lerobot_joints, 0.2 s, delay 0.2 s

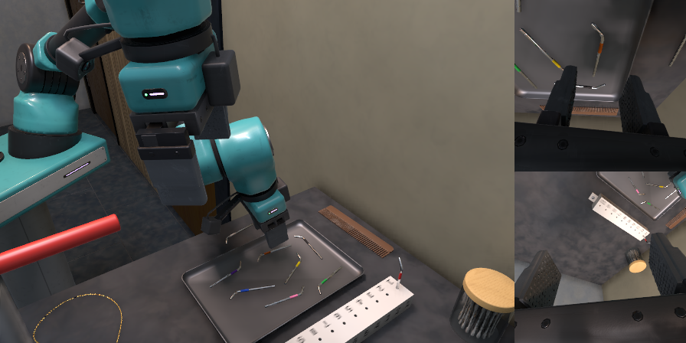R joints -14 52 38 -14 88 -6, 795 -179 350, 7 12 -99, -34 94 9, 94. L joints -19 60 80 -45 51 103, 756 64 61, 14 21 -97, -80 60 1, 46. Camera 991 -433 530, -40 75 -53, 88 47 0
{"right_j1.pos": -14.0, "right_j2.pos": 52.4, "right_j3.pos": 38.4, "right_j4.pos": -13.6, "right_j5.pos": 88.1, "right_j6.pos": -6.1, "right_grip.pos": 100, "left_j1.pos": -18.6, "left_j2.pos": 60.1, "left_j3.pos": 80.5, "left_j4.pos": -44.7, "left_j5.pos": 51.3, "left_j6.pos": 102.9, "left_grip.pos": 49}

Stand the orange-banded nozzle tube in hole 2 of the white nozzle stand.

{"right_j1.pos": -15.5, "right_j2.pos": 53.4, "right_j3.pos": 32.5, "right_j4.pos": -23.7, "right_j5.pos": 104.7, "right_j6.pos": -35.0, "right_grip.pos": 100, "left_j1.pos": -18.6, "left_j2.pos": 60.3, "left_j3.pos": 80.4, "left_j4.pos": -44.8, "left_j5.pos": 51.1, "left_j6.pos": 102.8, "left_grip.pos": 49}
